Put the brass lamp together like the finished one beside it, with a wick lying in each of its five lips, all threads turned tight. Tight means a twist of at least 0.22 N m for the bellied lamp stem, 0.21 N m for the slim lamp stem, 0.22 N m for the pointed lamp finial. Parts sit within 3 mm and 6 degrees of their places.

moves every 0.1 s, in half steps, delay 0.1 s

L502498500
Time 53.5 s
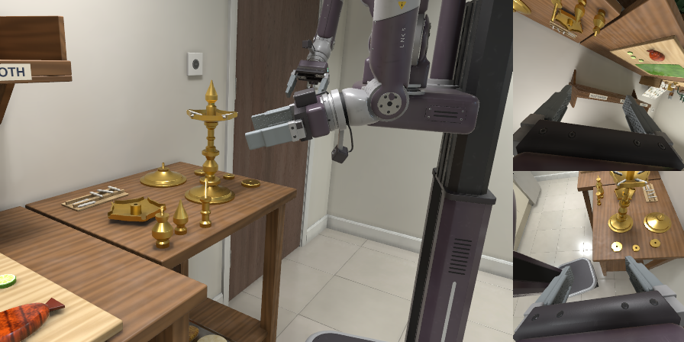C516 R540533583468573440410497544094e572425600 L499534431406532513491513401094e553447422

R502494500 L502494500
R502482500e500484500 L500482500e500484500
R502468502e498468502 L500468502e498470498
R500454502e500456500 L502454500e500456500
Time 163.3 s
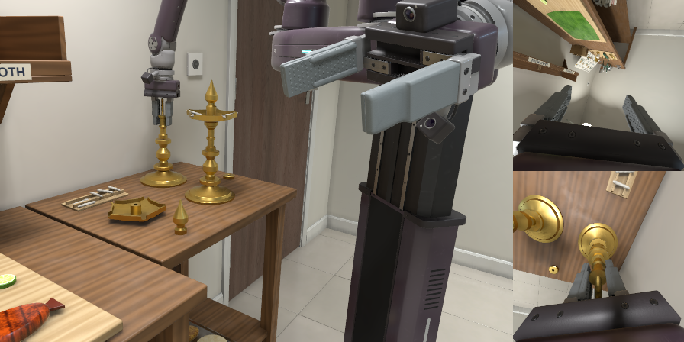C516 R434557562500600499400500509028e462438540 L511507330414532460546513412094e562420349

R502500496498606501500
R502500496498606501500
R502500496497606500500
R502500496497606500500
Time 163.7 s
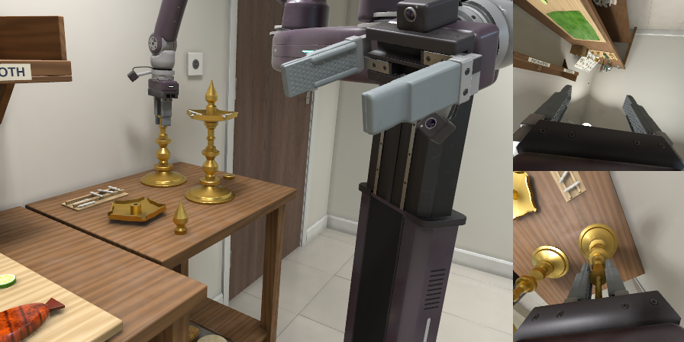C516 R434557562500600500435500576027e462438540 L511507330414532460546513412094e562420349

R502500496499600498500
R503500498500564500500
R502498496500524500500
hold
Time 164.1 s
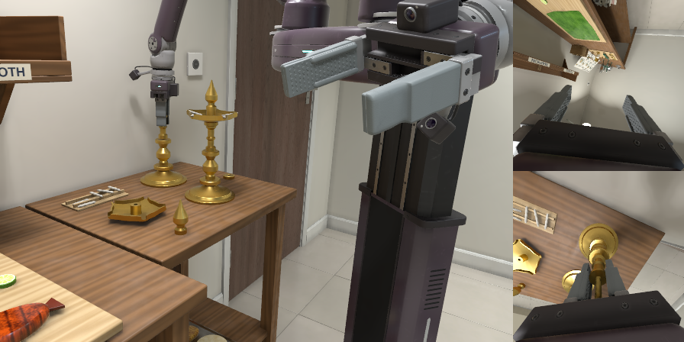C516 R434557562500600500504500600027e462438540 L511507330414532460546513412094e562420349

hold
R502498496500482500512
R502498496500460500500
R503498498500430500500
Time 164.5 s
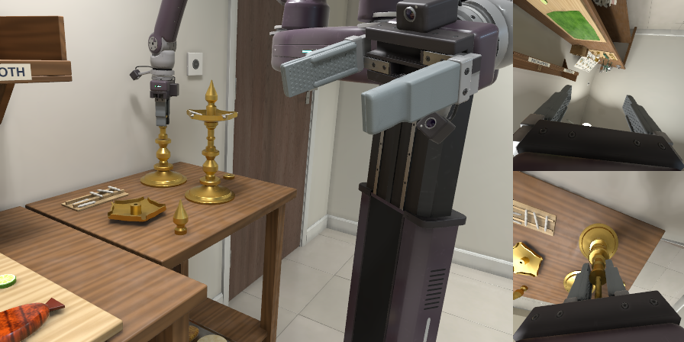C516 R434557562500600500505500600027e462438540 L511507330414532460546513412094e562420349

R503498498500404500500
R502498496503390500500
R500498500503386500500
R500500500500388500500
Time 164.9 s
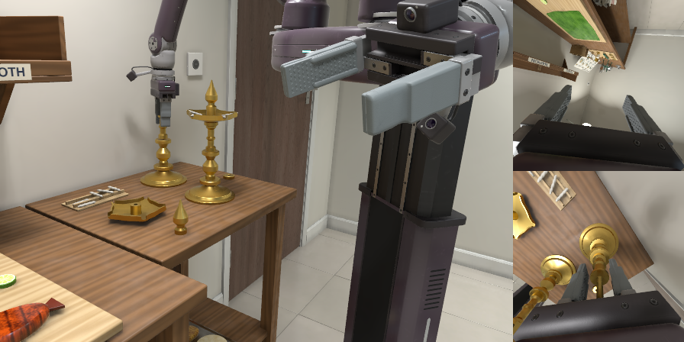C516 R434557561500600500444500583039e462438540 L511508330414532460546513412094e562420349

R503500500500388500500
R503498500500388500500
R500498500503390500500
R500498500503390500500
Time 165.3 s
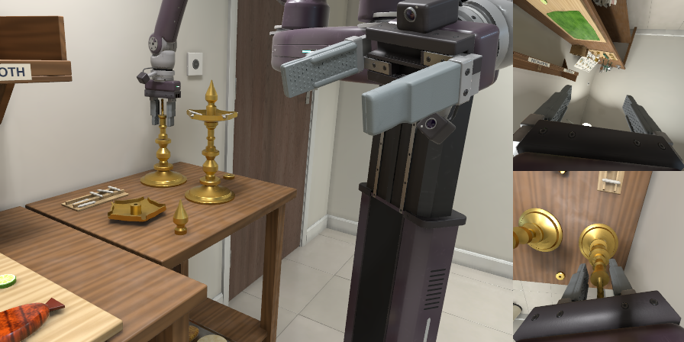C516 R434557561500600499401500516039e462439540 L511507330414532460546513412094e562420349

R502498499500388500500
R502498499500388500500
R501498502501388502500
R501498502503388500500
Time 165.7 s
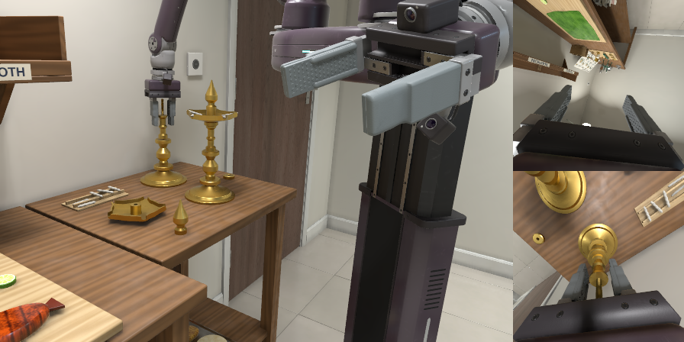C516 R434557561500600499420500440039e462439540 L511508330414532460546513412094e562420349

R502498499502390499500
R502498499502388499500
R502498499501388502500
R500500500501388502500
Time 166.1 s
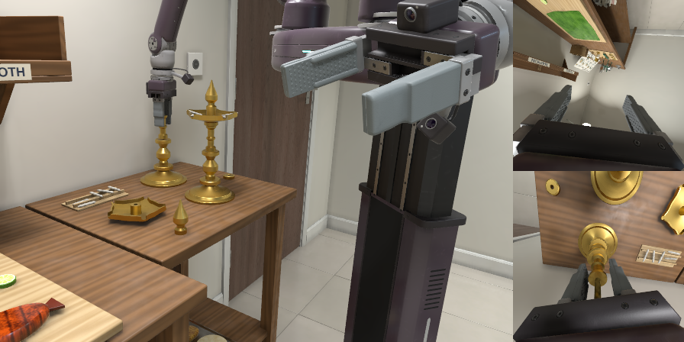C516 R434557561500600499488499401039e462439540 L511507330414532460546513412094e562420349

R503500500502390499500
R503498500502390499500
R500498500503388500500
R500498500501388502500
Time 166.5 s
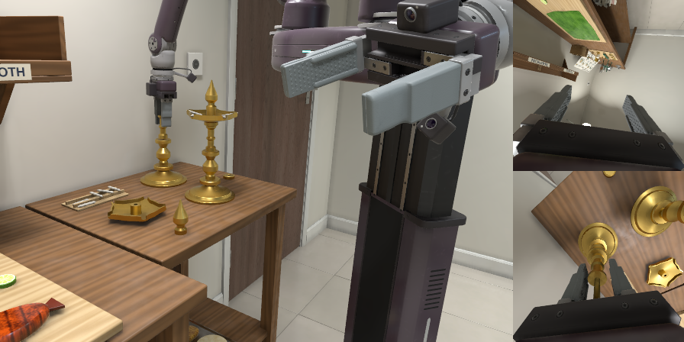C516 R434557561500600499564499423039e462439540 L511507330414532460546513412094e562420349

R502498499501390502500
R503498500503390500500
R502498499503388500500
R500498500502388499500
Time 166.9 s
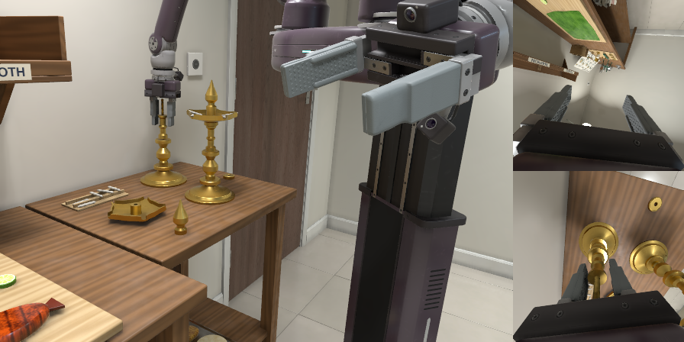C516 R434557561500600500600500492039e463439539 L511507330414532460546513412094e562420349

R500498500500398500485
R502500499500450500500
R503498500500510500500
R502500499500564500500
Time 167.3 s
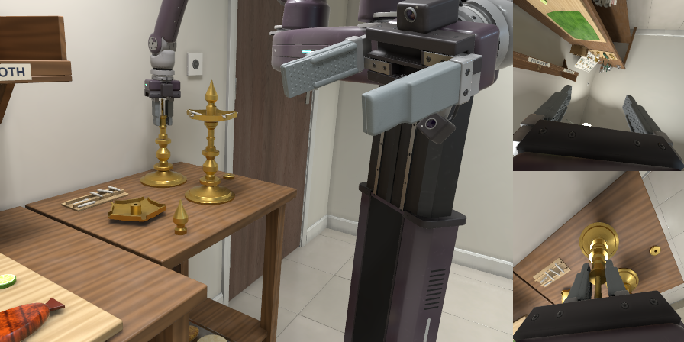C516 R434557561500600499584500554028e463439539 L511507330414532460546513412094e562420349

R502500499500596500500
R503500500498610501500
R503500500498612501500
R503500500497612500500
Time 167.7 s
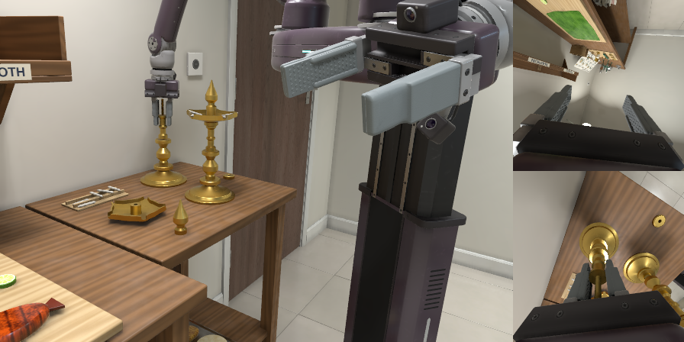C516 R434557561500600500600500497028e463439539 L511508330414532460546513412094e562420349

R504500499497610500500
R504500499497610500500
R504500499497612500500
R506500498497612500500
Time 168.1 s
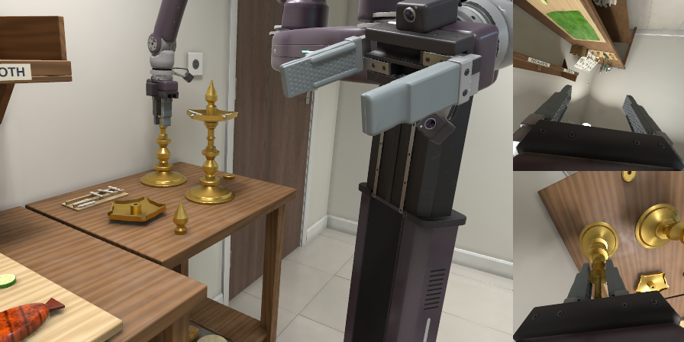C516 R434557561500600500567500426028e463439539 L511508330414532460546513412094e562420349

R506500498499612498500
R506500498499612498500
R506500498497612500500
R506500495497610500500
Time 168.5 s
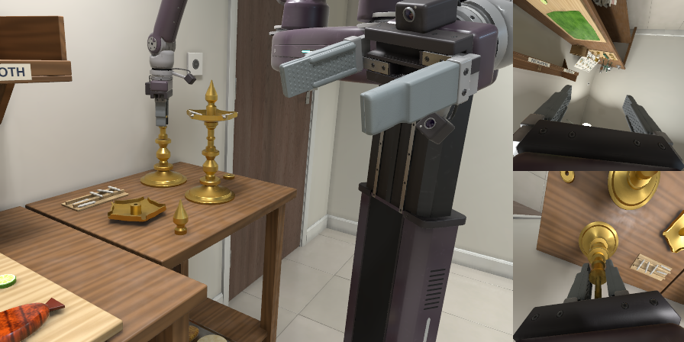C516 R434557562500600500492500400028e463439539 L511507330414532460546513412094e562420349

R506500495497610500500
R506500495497612500500
R506500495498612501500
R506500495498612501500
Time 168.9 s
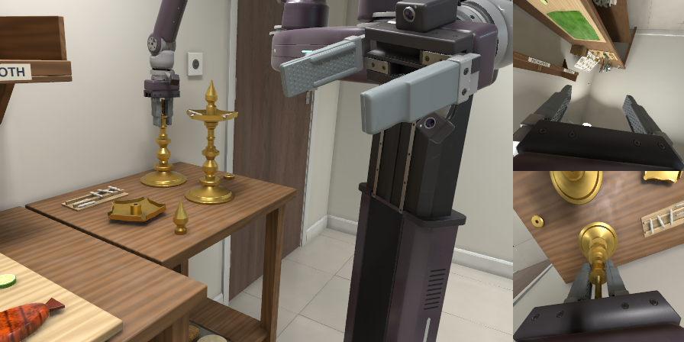C516 R434557562500600500423500436028e463439539 L511507330414532460546513412094e562420349

R505500494498612501500
R504500495497612500500
R504500495497612500500
R504500495497612500500
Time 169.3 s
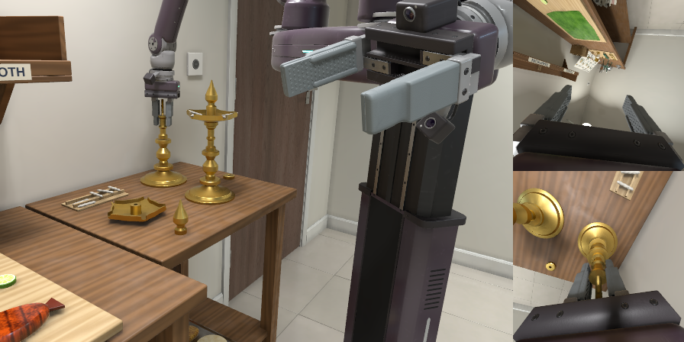C516 R434557562500600500401500512028e463439539 L511507330414532460546513412094e562420349

R504500495498612501500
R502500496499612498500
R502500496499612498500
R502500496498610501500
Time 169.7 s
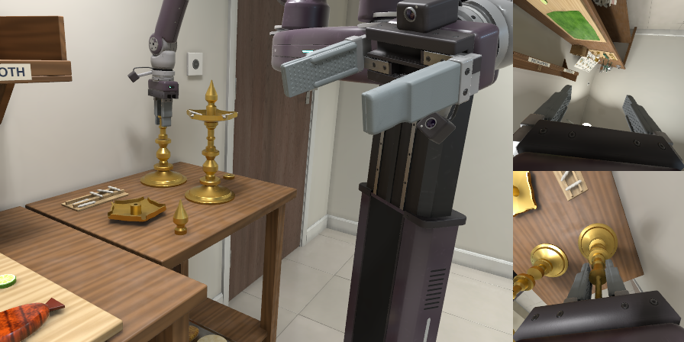C516 R434557562500600500440500580028e463439539 L511507330414532460546513412094e562420349

R502498496498604501500
R502498496499566498500
R500498497499526498500
hold
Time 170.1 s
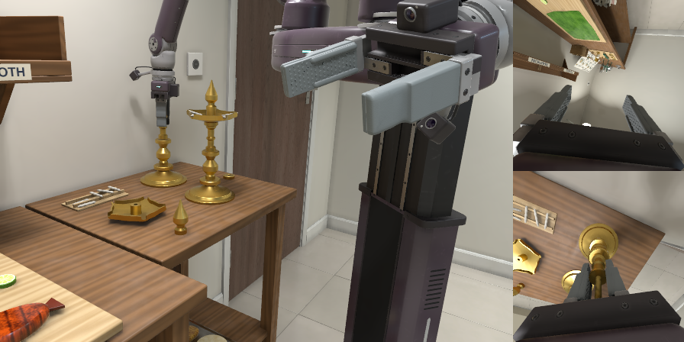C516 R434557562500600500504500600028e463439539 L511507330414532460546513412094e562420349

hold
R500498497500482500511
R500498497500460500500
R500498497501430502500
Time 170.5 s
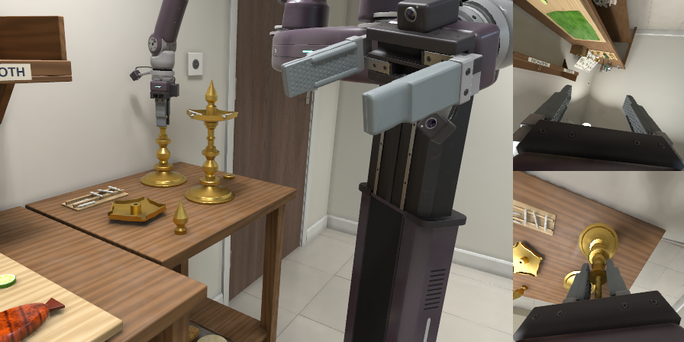C516 R434557562501600500505500600030e463440539 L511507330414532460546513412094e562420349

R502498499501406502500
R503498500500392500500
R501498502500388500500
R500500500500388500500
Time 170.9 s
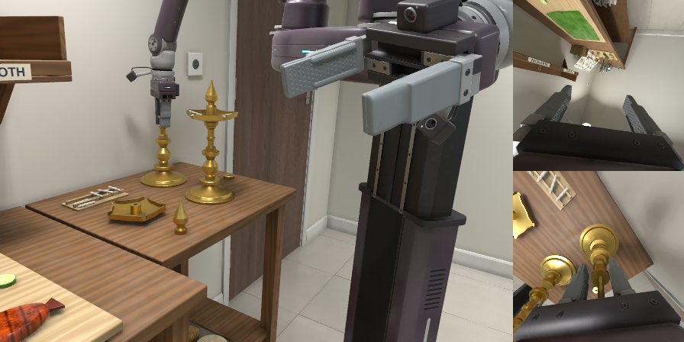C516 R434557561500600500444500583039e463439539 L511508330414532460546513412094e562420349

R500500500503390500500
R502498499503388500500
R502498499500388500500
R503498500500390500500
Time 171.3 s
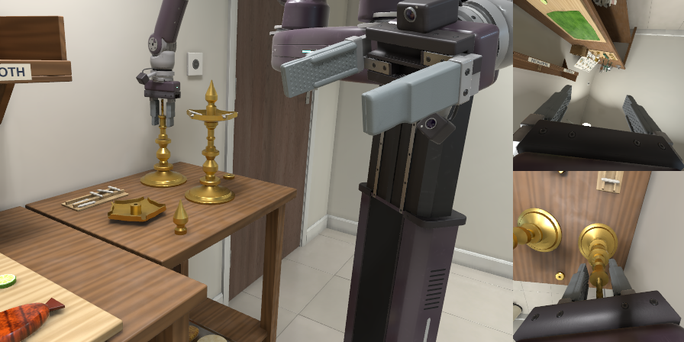C516 R434557561500600500401500516039e463439539 L511507330414532460546513412094e562420349

R503500500502388499500
R503498500503388500500
R502498499500388500500
R500498500500388500500
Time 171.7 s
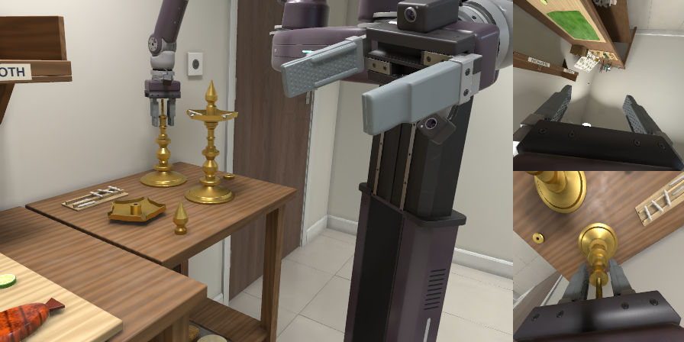C516 R434557561500600500420500440039e463440539 L511507330414532460546513412094e562420349

R500500500503388500500
R502500499503390500500
R502498499502388499500
R500498500502388499500
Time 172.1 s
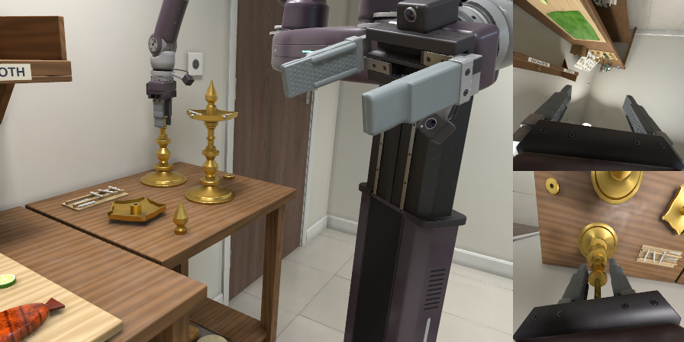C516 R434557561500600500488500401039e463440539 L511507330414532460546513412094e562420349

R501498502501388502500
R503498500501390502500
R503498500502390499500
R502498499502388499500
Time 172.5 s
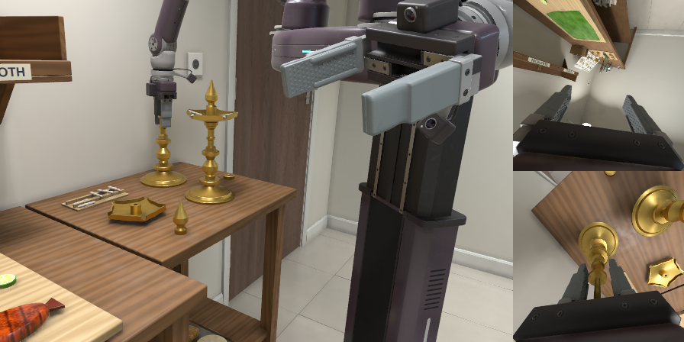C516 R434557561500600499556500417039e464440539 L511508330414532460546513412094e562420349

R502498499500388500500
R500498500501388502500
R500498500501388502500
R500498500503388500500
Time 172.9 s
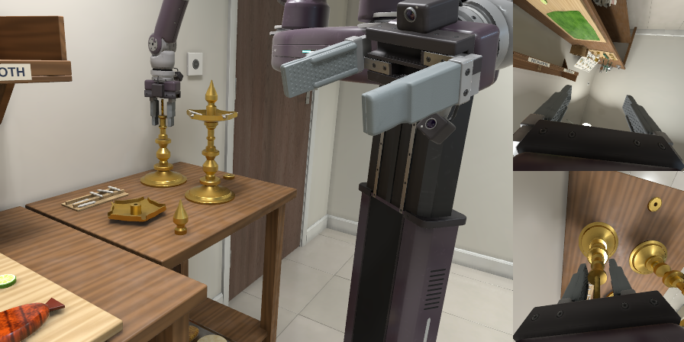C516 R434557561500600499600500493039e464440539 L511508330414532460546513412094e562420349

R503498500503400500486
R503498500500450500500
R502500499500510500500
R502500499500564500500
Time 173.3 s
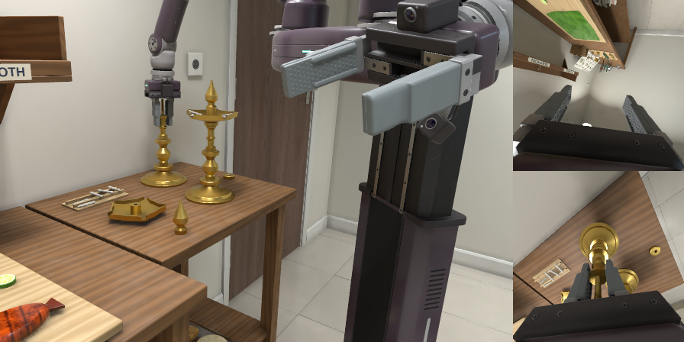C516 R434557561500600500584500554028e464440539 L511508330414532460546513412094e562420349

R502500499498596501500
R502500499498610501500
R503500500497612500500
R503500500497612500500
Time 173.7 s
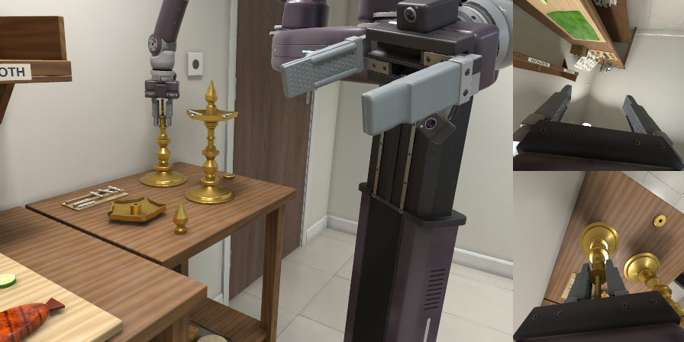C516 R434557561500600500600500507028e464440539 L511508330414532460546513412094e562420349

R503500500497612500500
R504500499500610500500
R504500499500610500500
R506500498497612500500
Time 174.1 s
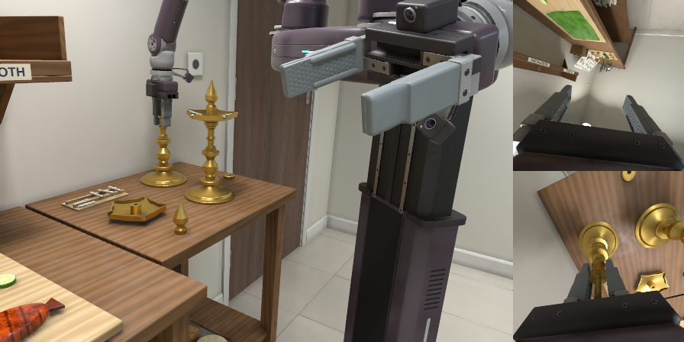C516 R434557561500600499574500433028e464440539 L511508330414532460546513412094e562420349

R506500498497612500500
R506500498497612500500
R506500498497612500500
R508500497497612500500
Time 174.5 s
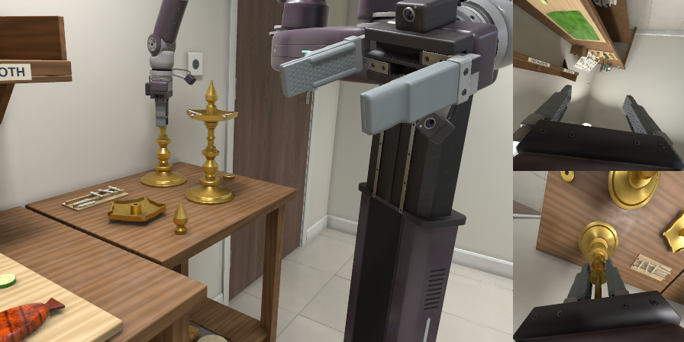C516 R434557562500600500493500400028e464440539 L511507330414532460546513412094e562420349

R506500495497610500500
R505500496500612500500
R505500496499612498500
R505500496497610500500
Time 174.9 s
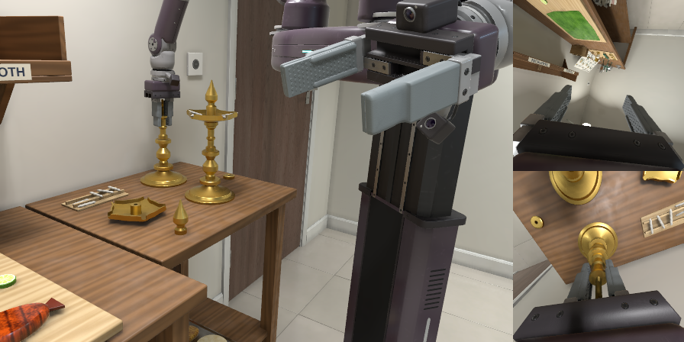C516 R434557562500600500430500429028e464440539 L511507330414532460546513412094e562420349

R505500496498612501500
R503500498498612501500
R503500498498612501500
R503500498498612501500
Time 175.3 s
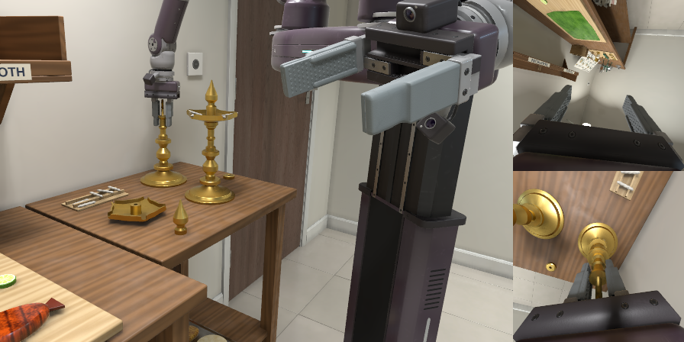C516 R434557562500600500401500512028e464440539 L511507330414532460546513412094e562420349

R503500498497612500500
R503500498497610500500
R503500498500610500500
R503500498500612500500
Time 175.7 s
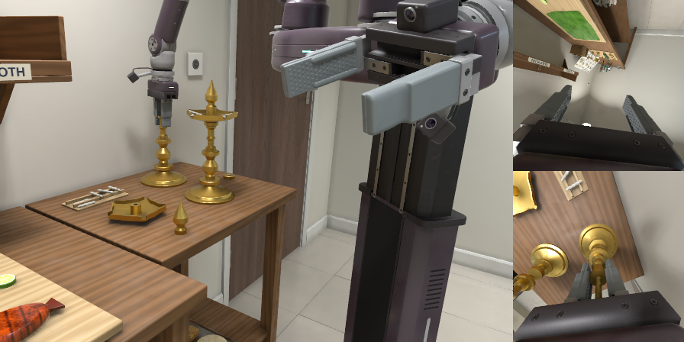C516 R434557562500600499440501580028e464440539 L511507330414532460546513412094e562420349

R503500498498604501500
R502498496498568501500
hold
hold
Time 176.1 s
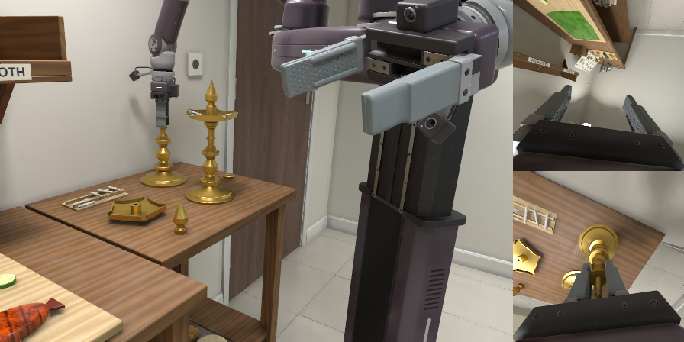C516 R434557562500600500504500600028e464440539 L511507330414532460546513412094e562420349

hold
R503498498500482500512
R503498498500462500500
R503498498500430500500
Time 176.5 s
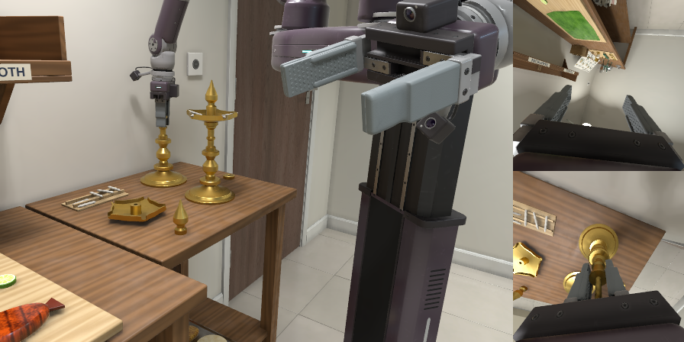C516 R434557562500600500502500600035e464440539 L511507330414532460546513412094e562420349

R502498499502404499500
R500500500502392499500
R500500500501388502500
R500498500501388502500
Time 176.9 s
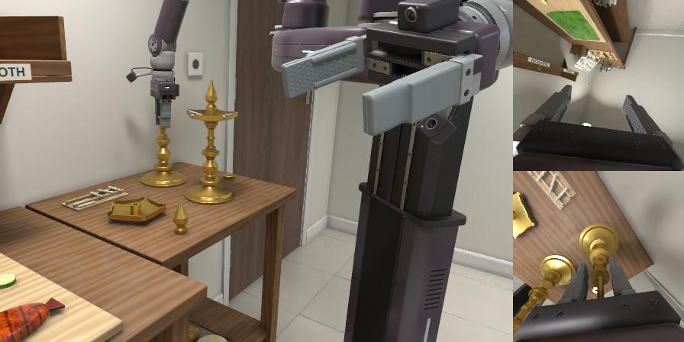C516 R434557561501600500444501583039e464440538 L511508330414532460546513412094e562420349

R503498500502388499500
R503498500502388499500
R502498499500388500500
R500498500500388500500
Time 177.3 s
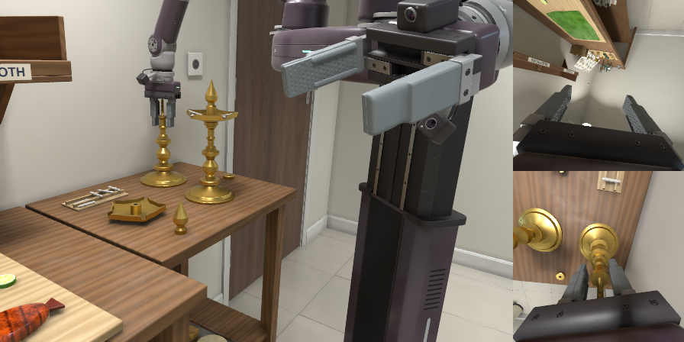C516 R434558561500600500401500516039e464441538 L511508330414532460546513412094e562420349

R500498500501388502500
R500498500501390502500
R503498500503390500500
R501498502502390499500
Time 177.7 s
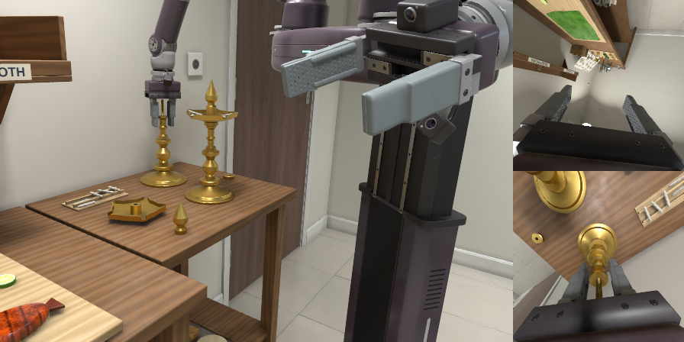C516 R434557561500600499415499448039e464440539 L511507330414532460546513412094e562420349

R500498500502388499500
R500498500501388502500
R502500499501388502500
R503498500502388499500
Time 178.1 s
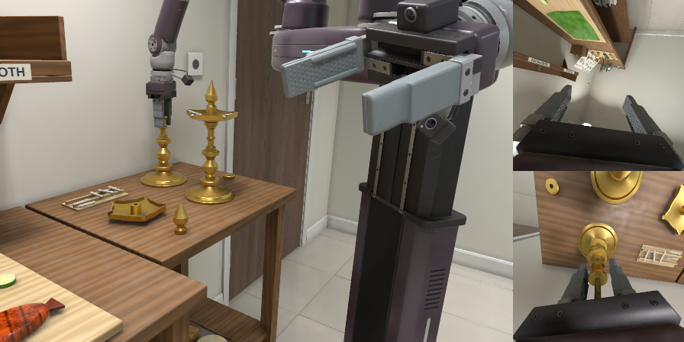C516 R434557561500600499488499401039e464441538 L511508330414532460546513412094e562420349

R502498499502388499500
R502498499503390500500
R502500499501390502500
R503498500500388500500
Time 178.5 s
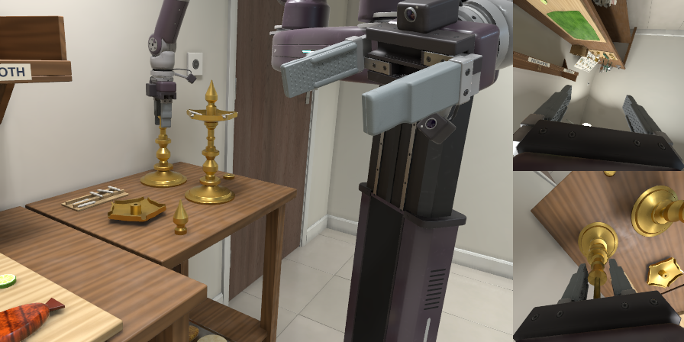C516 R434557561500600500564500423039e464441538 L511507330414532460546513412094e562420349

R503498500502388499500
R500498500503388500500
R500500500501390502500
R502500499501388502500
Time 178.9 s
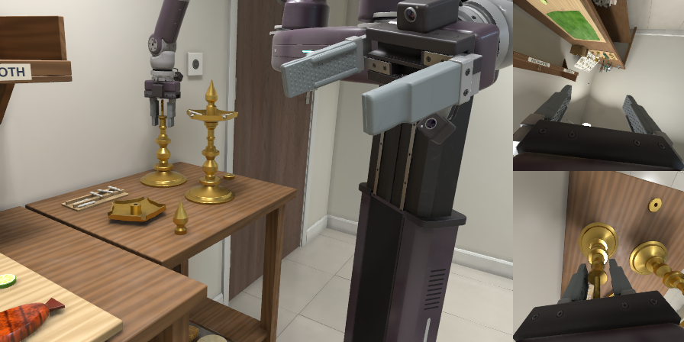C516 R434557561500600500600500493039e464441538 L511507330414532460546513412094e562420349

R503498500503398500485
R500498500500450500500
R500498500500512500500
R502498499500564500500
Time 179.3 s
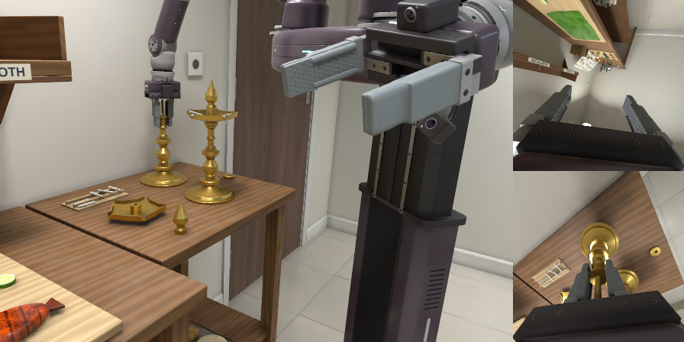C516 R434557561500600500584500554028e464441538 L511508330414532460546513412094e562420349

R502498499500594500500
R503498500498608501500
R503498500498610501500
R503498500497608500500
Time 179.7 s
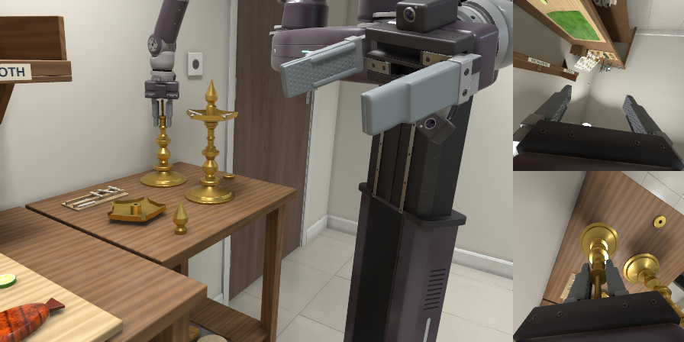C516 R434557561500600500600500498028e464441538 L511508330414532460546513412094e562420349

R504498499497608500500
R504498499498610501500
R504500499500610500500
R506500498497610500500
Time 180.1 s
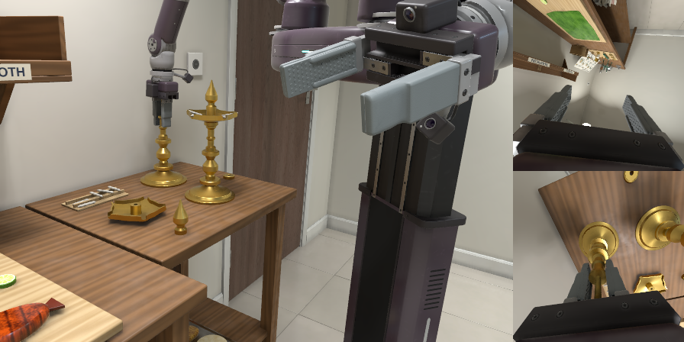C516 R434557561500600500569500428028e464441538 L511508330414532460546513412094e562420349

R506500498497608500500
R506500498497608500500
R506500498497610500500
R508500497497610500500
